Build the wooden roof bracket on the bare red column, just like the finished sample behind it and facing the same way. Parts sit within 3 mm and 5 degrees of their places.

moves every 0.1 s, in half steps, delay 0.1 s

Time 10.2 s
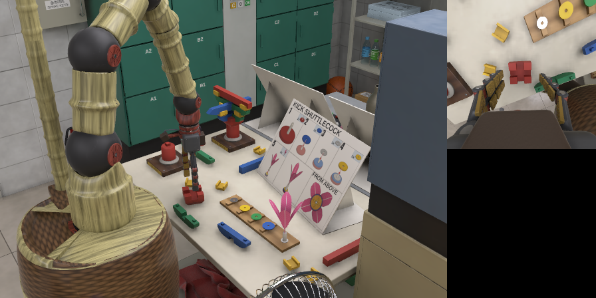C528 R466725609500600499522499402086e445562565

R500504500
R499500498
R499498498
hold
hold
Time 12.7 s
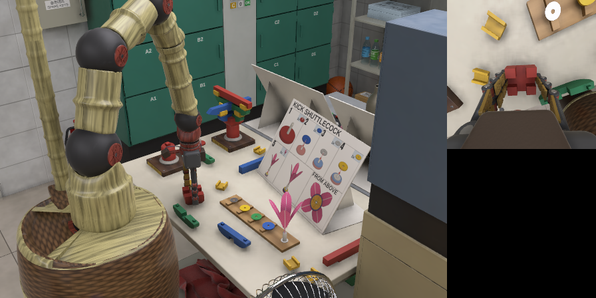C528 R466739610500600500522500402063e449573574

hold
hold
hold
hold
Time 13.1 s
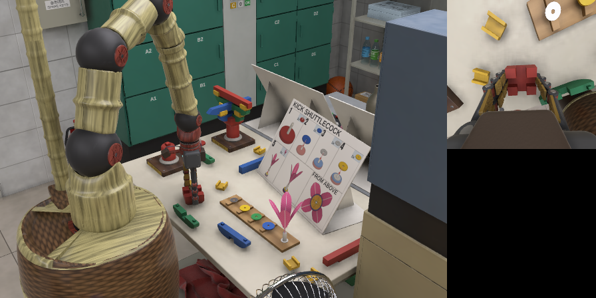C528 R466739610500600500522500402063e449573574

R499486498
R498474501
R495460509500498500500
R489452519500496500500
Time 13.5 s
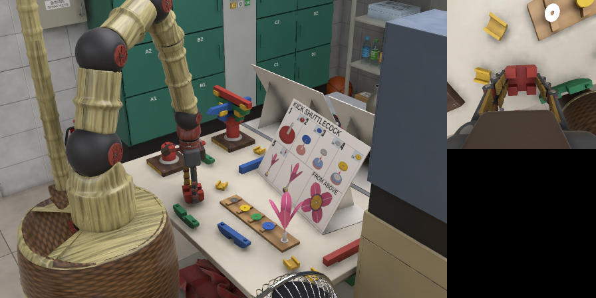C528 R466737610500600500522500402062e448571573

R483442533500492500500
R478438547500490500500
R474442561498488501500
R471448573500486500500
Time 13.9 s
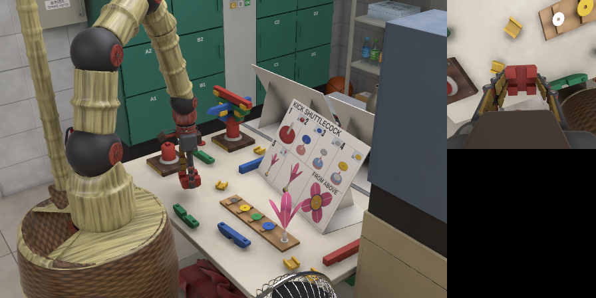C528 R463726617501600500527500404062e443565570

R467454581501484502500
R462460582501482502500
R462464585501482502500
R462466585501484502500
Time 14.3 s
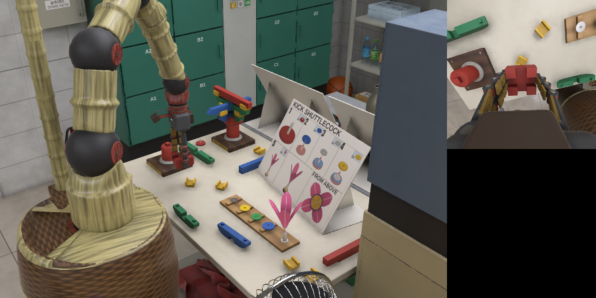C528 R456716635500600499539499408062e437564574

R464468584501484502500
R462472582503484500500
R464476578502486499500
R468482573502488499500
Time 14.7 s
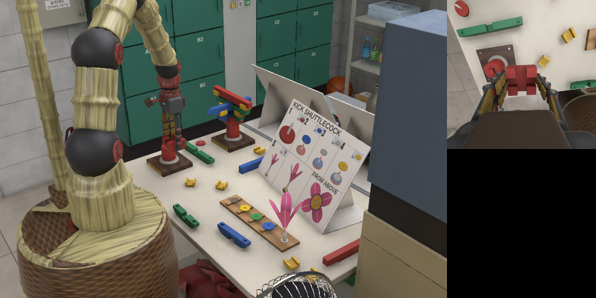C528 R447710654500600499550499413062e432567581

R474492561501490502500
R480500546501492502500
R486504531
R489506519
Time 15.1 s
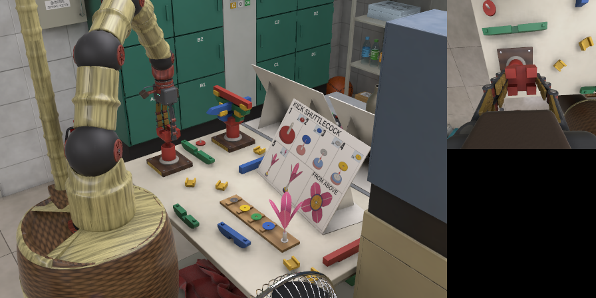C528 R442709668500600499557499418062e430572588

R493508508
R498506501
R500504497
hold
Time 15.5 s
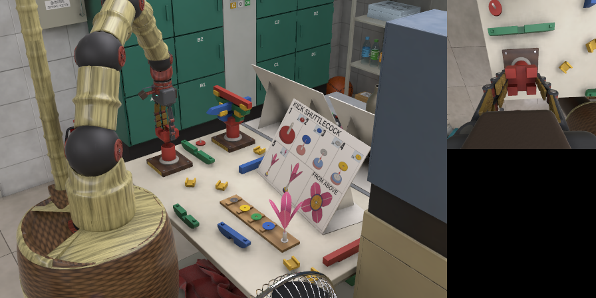C528 R440711671500600499557499418062e429575590

R498498497
hold
hold
R500496497
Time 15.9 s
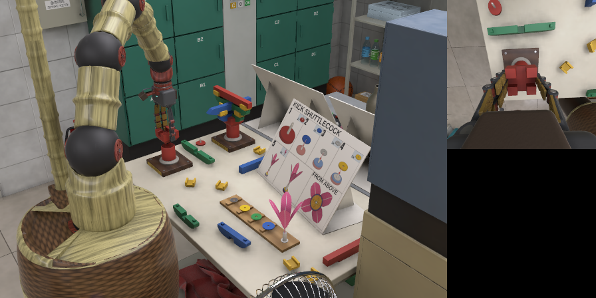C528 R440712671500600499557499418062e429575590

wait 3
R498500497
R496506498500498500500
R497508500
R499506498
